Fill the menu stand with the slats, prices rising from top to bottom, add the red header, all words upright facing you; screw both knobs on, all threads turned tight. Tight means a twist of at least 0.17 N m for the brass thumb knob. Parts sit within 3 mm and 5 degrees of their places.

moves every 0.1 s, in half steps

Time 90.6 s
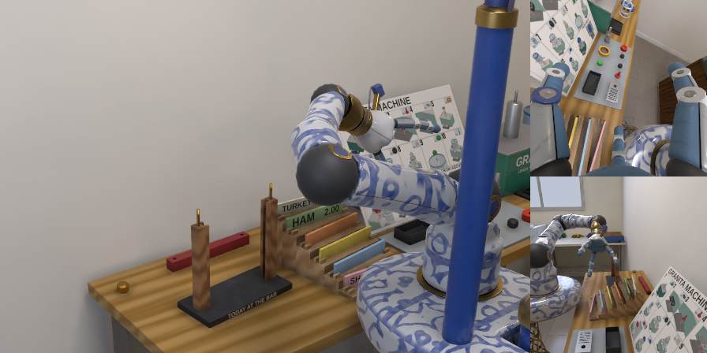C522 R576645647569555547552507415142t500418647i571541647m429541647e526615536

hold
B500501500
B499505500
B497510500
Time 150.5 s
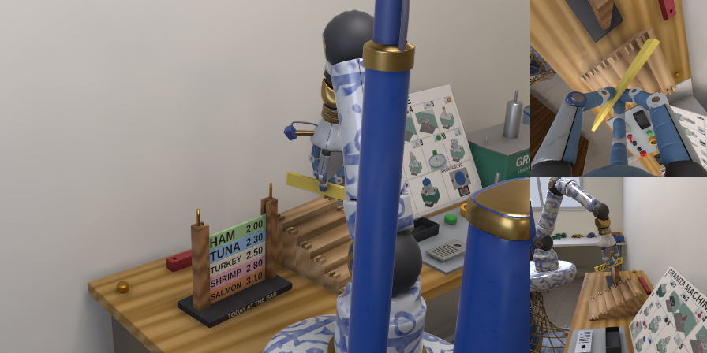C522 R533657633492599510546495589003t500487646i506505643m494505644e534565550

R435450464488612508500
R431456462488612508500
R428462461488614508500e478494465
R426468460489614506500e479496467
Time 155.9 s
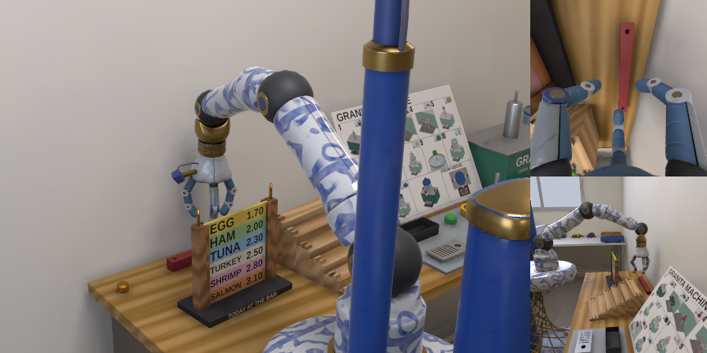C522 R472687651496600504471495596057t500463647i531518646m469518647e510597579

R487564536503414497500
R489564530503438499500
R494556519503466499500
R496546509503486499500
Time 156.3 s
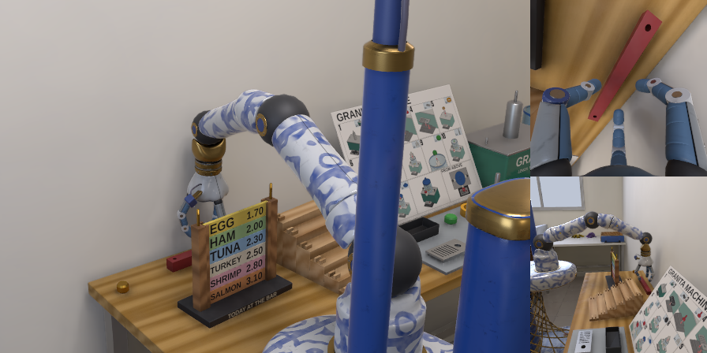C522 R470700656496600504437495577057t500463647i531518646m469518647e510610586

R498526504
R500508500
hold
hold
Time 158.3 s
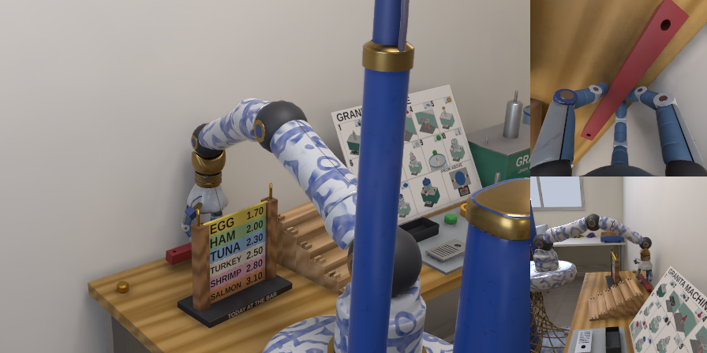C522 R470704656496600505436494577021t500475646i511511642m489511643e509613587

R503406493500508500500t500508497i502496500m499496500
R505390487499524502500t500507497i503497500m498497500
R508386482497546503500t500506498i504498501m496498501
R511388474497574503500t500505498i504498501m495498501
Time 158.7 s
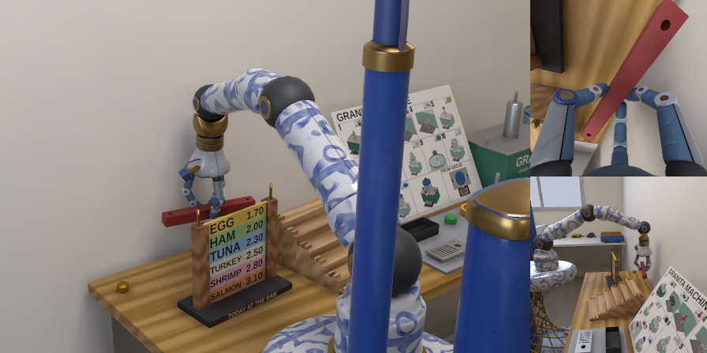C522 R471681653495600505458494591024t500475646i513512643m488512643e511600582

R511390468495596502500t500506498m497497501
R515392461494606504500i501497500m499496500
R519394456496610505500t500507497i499496499m502496498
R522398448496612505500
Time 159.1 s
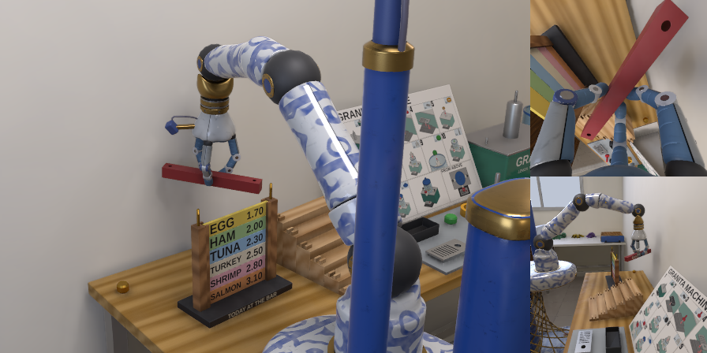C522 R475657644496600505536497593024t500475646i513512643m487511643e512586570

R523402440494614504500t500509498i497495499m503496499
R526408435494614504500t500510497i496495498
R526412429494612504500t500511496i496494498m504494498
R529420421494612504500t500508497i499495499m501495499
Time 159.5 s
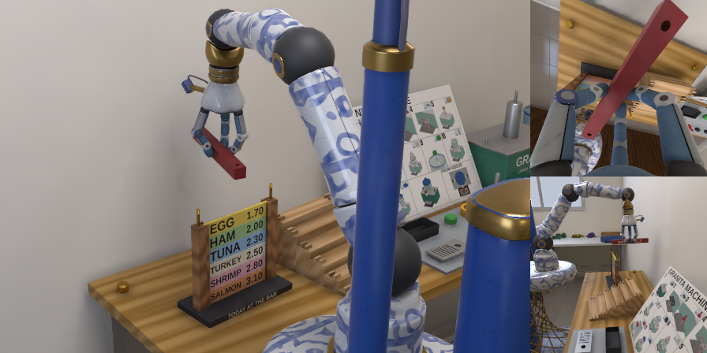C522 R480638630495600505594503535023t500475647i513512644m487512644e516573555

R533428416494612504500t500506498i502497500m498497500
R536444411494610504500t500505499i503498501m497498501
R534464410494604504500t500504499i504498501m496498501
R527502431495586502500t500503499i505499501m495499501
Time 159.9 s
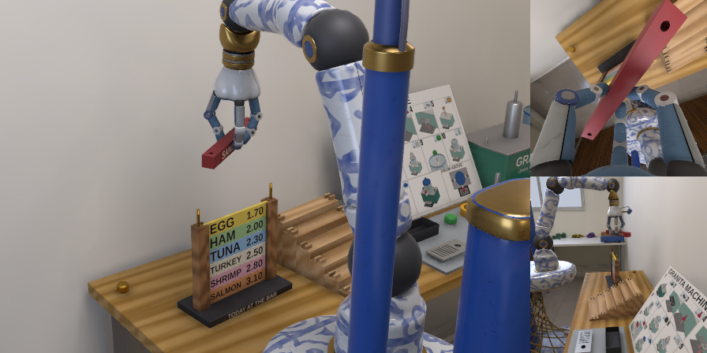C522 R487628611494600505590507458026t500475647i515512645m485512645e527563537

R516540457496566500500
R506576481496552500500t500502499i504499501m496499501
R501592494497542501500
R500580500498524499500
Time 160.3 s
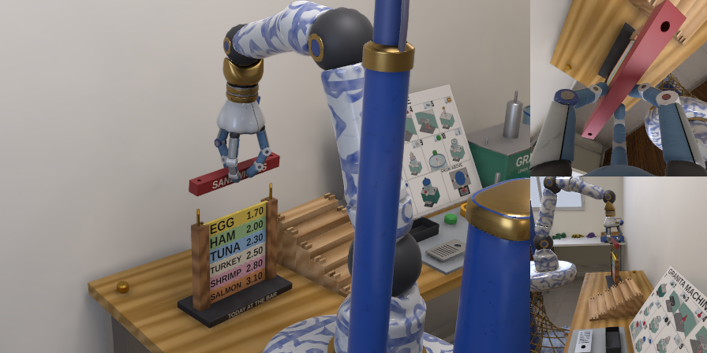C522 R489644607496600504569506428031t500474647i518513646m482512646e529562534

R500554500500508500500t500503499i500498500m500499500
R500526500t500504499
Ri499498499m501498499
Ri500498500m500498500
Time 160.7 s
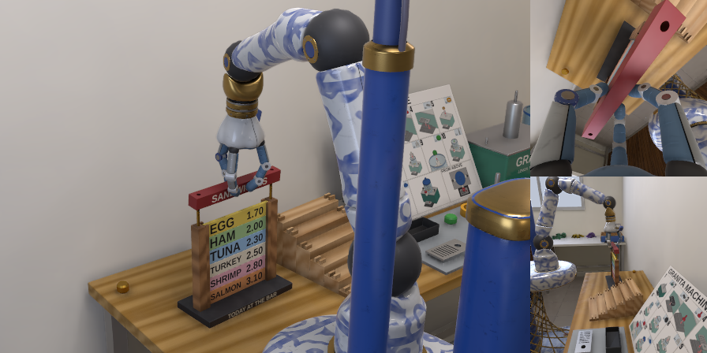C522 R489649608496600505568506427030t500475647i518512646m482513646e527562535

Rt500503499i501499500m499498500
Rt500504499i500498500m500498500
Rt500508497i494495497m505495497
R500500500t500512495i489492494m511492494
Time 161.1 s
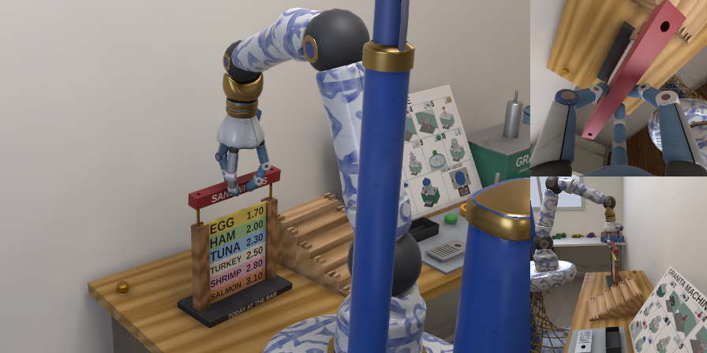C522 R489649608496600505568507427028t500475647i517512645m483512645e527562535

Rt500513495i489491494m512491494
Rt500514494
Rm506492496
Rt500513495i496493498m503492498
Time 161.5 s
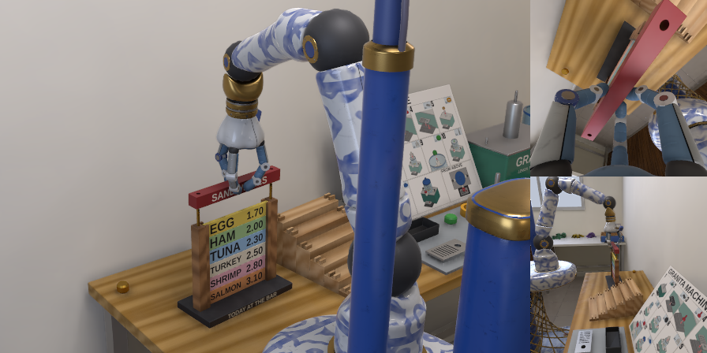C522 R489649608496600505568506427022t500476647i513511644m488511644e527562535

Rt500512496i498493499m501493499
Rt500511496i499493499m500493499
Rt500509497i498495499m502495499
R500502500t500508497i500497499m500497499
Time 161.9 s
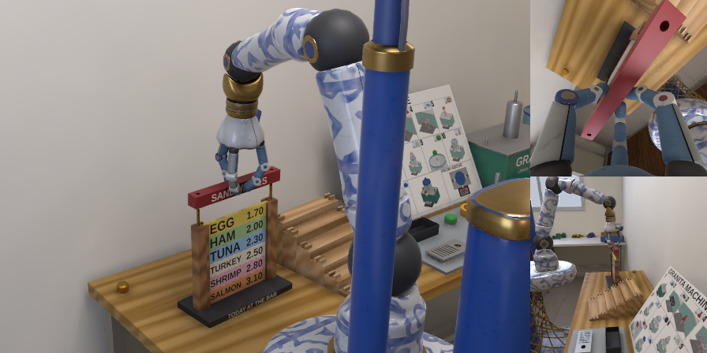C522 R489649608496600505568507427024t500475647i513511645m487511644e527562535

R500506500498502499500t500506498i502498500m498498500
R500508500t500505498i503498500m497498500
R500510500499500497500i503498501m496498501
R500514500m498498500
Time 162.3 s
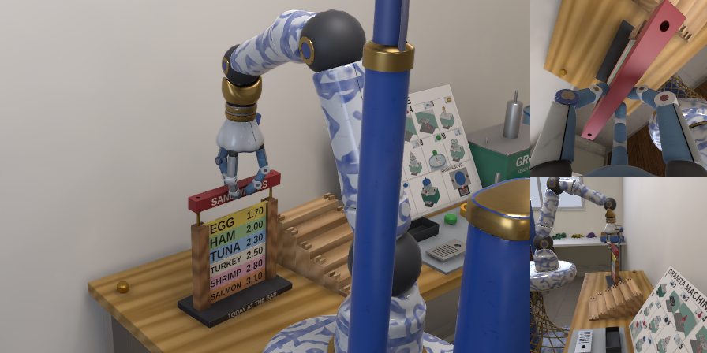C522 R489652607497600504568505427026t500475647i515512645m485512645e525563536

R500518500t500507498i499496499m501496499
R500524500i498495498m502496498
R500530500
R500532500i499496499m501496499
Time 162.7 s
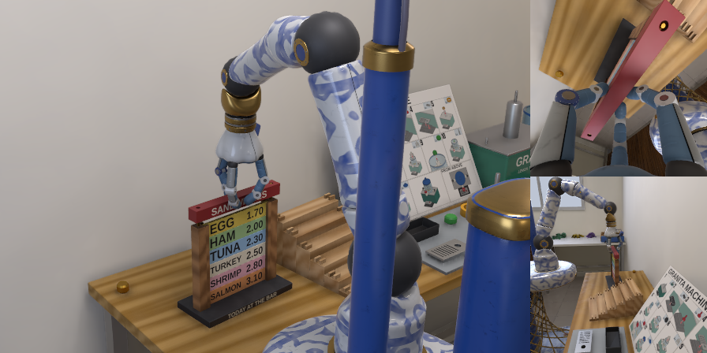C522 R489658607497600504568505427025t500475647i514512645m486512644e523564537

R500524500i500497499m500497500
R500512500
hold
Ri500497500
Rt500507497m500496499
R501502498
Rt500503498i504499500m496499500
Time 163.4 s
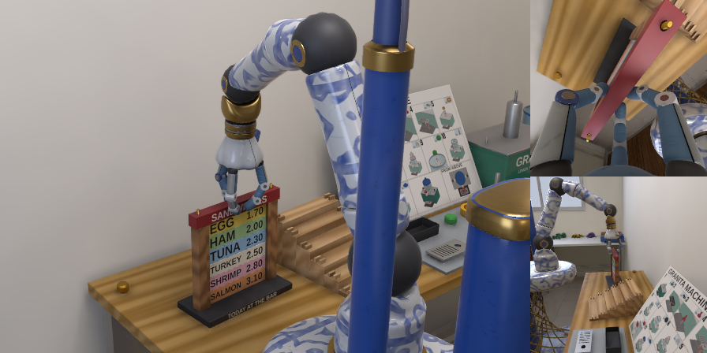C522 R489660608497600504568505427025t500475647i514512644m486512644e522564538

Rt500495499i511503502m488503502
Rt500489499i516506502m484506502
Rt500489500i515506502m485506502
Ri509504501m492504501
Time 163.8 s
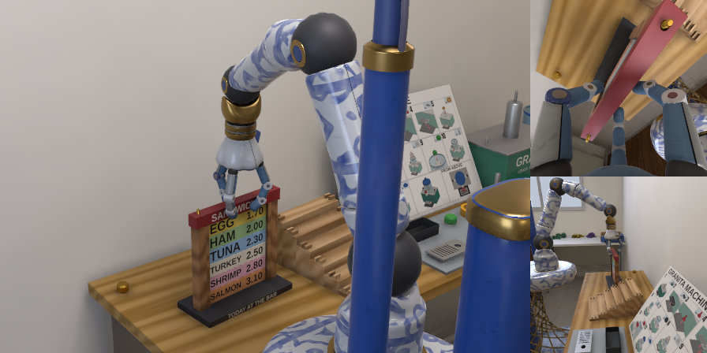C522 R489660607497600504568505427051t500465646i528517646m472516646e522564538

R500496500t500498500i503502500
R500484500
R499468502t500502500i497499500m502499500
R490450502500496500500t500504500i496497500m504498500
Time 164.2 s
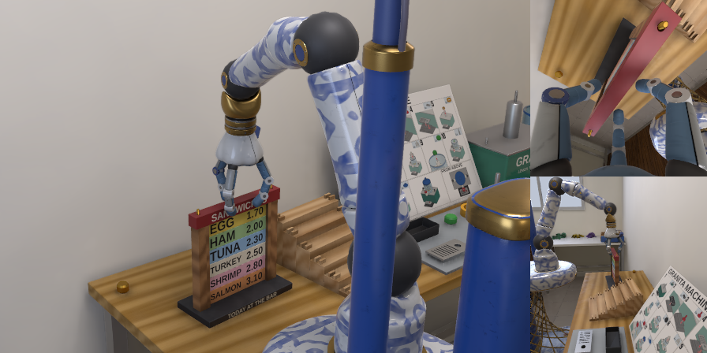C522 R489657607497600504568505427056t500464646i531518647m469518647e524564537

R474442504500486500500t500504500i496497500m504498500
R445456507501464498500t500504500i497498500m504498500
R417480510501442498500t500502500i497498499m503498499
R406504512502418496500t500507498i490494497m510494497
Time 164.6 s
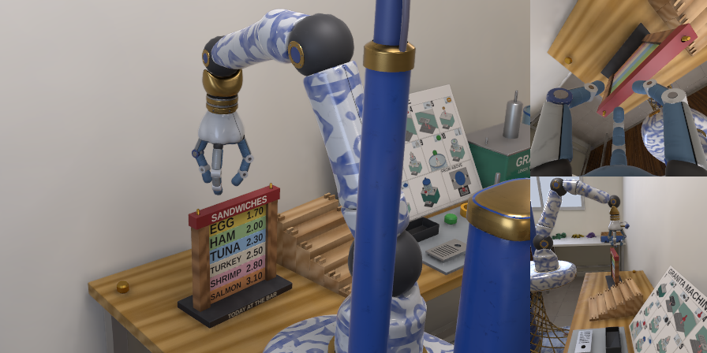C522 R477648609497600504584504446045t500469646i527515646m474515646e520565539

R406518512502400496500t500501500i498499500m502499500
R410530512501394498500t500506499i493496498m507496498
R413540511501392498500t500498502i504503502m496503502
R415550510501390498500t500498501
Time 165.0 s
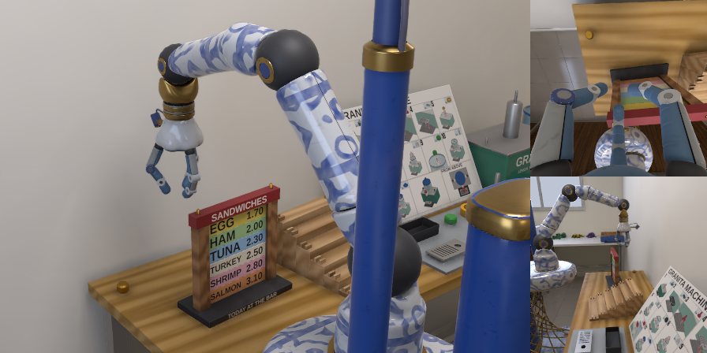C522 R458654611498600502598501520034t500473646i521512645m479512645e508573547

R420556509501390498500
R426562510500392500500
R431568510500392500500m499500500
R437574510502392501500
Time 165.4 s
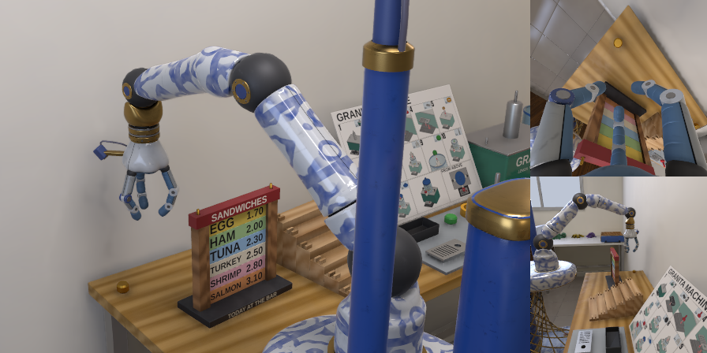C522 R441667613499600501552500585043t500470647i525515647m475515647e499585557

R442580508500392500500
R452586506500394500500
R459590504500402500500
R472590503499422502500
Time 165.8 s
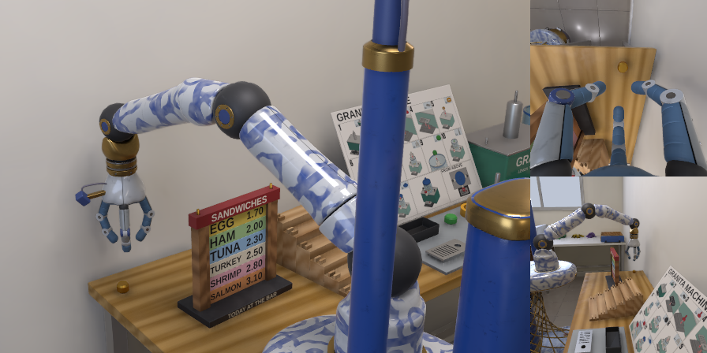C522 R430685614500600500477500597043t500470647i525515647m474515647e491600565

R481588503499446502500
R490572502502472501500
R496550500502490501500
R498524499
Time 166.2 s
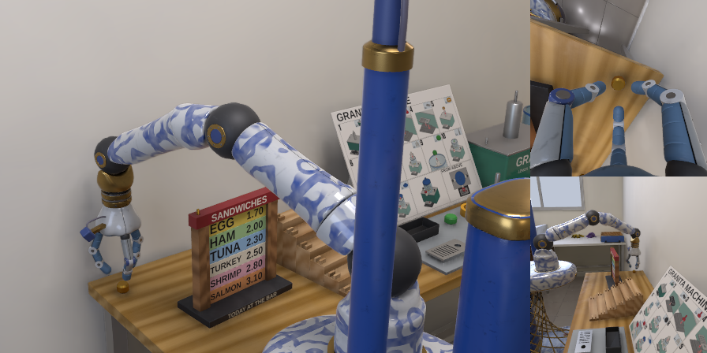C522 R427701615500600500452500588043t500470647i525515647m474515647e488609568

R501508498
hold
hold
R500516500
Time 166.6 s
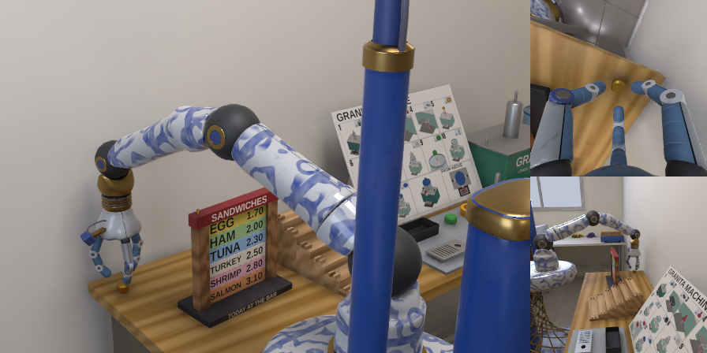C522 R428702614499600500452499588043t500470647i525515647m474515647e488609568

R500532500t500503500i497498500m503498500
R502536501t500508500i495497500m508496500
R503528499t500510500m505497500
R501516498t500505500i495497500m505497500
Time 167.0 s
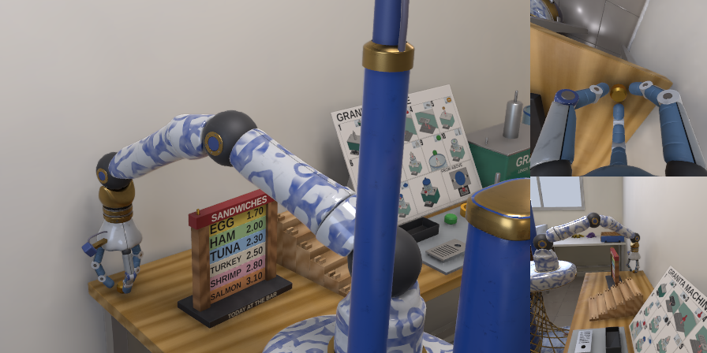C522 R428709614499600500452499588031t500477647i522513647m480512647e487612569

Rt500503500i495497500m504498500
Rt500506497i491494496m509494496
Rt500502500i498498500m502499500
Rt500503499i495497498m505497498
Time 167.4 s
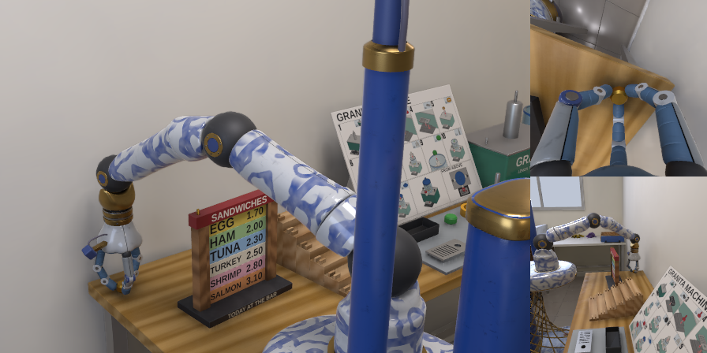C522 R428710614499600500452499588022t500481646i517510646m483510646e487612569

Rt500508497i490495495m510494495
Rt500511495i486492493m514492493
Rt500509496i489494494m511494494
R500496500t500507497i491495496m509495496
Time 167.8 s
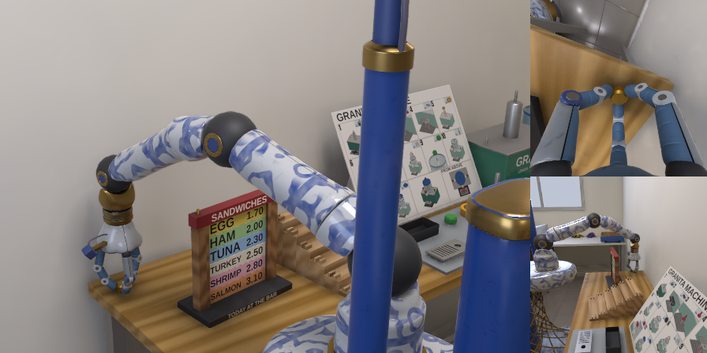C522 R428710614499600500452499588020t500482646i516509646m484509646e487612569

R500482500t500506497i492496496m508496496
R502464501500496500500
R503444499500484500500
R503432499500468500500t500507497i491495496m509495496
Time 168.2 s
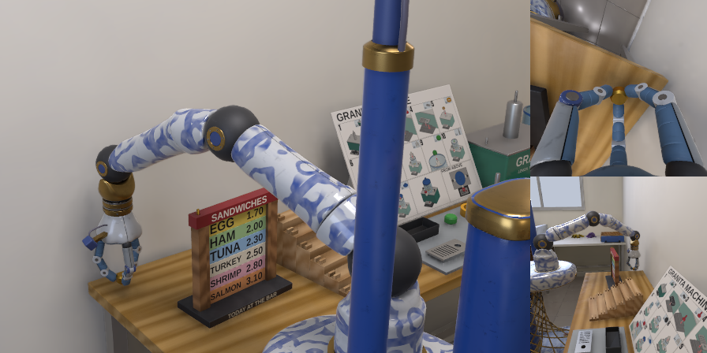C522 R428702614499600501448499585021t500482646i516509646m484509646e489608569

R510428496500444500500t500508497i490494495m511494495
R518430493500422500500t500509496i489493494m511494494
R525432487498408499500
R529434484498398499500t500508497i489494495m511494495
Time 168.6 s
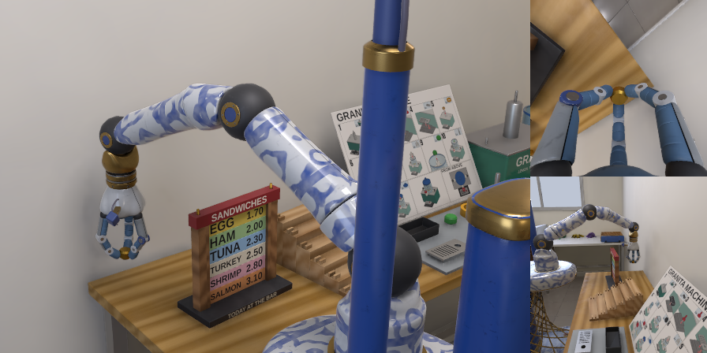C522 R431687613499600500411499546020t500482646i516509646m484509646e495598568

R533436484501394498500
R536438481501394498500
R539440480498394499500
R539442480498394499500t500507497i491495496m509495496
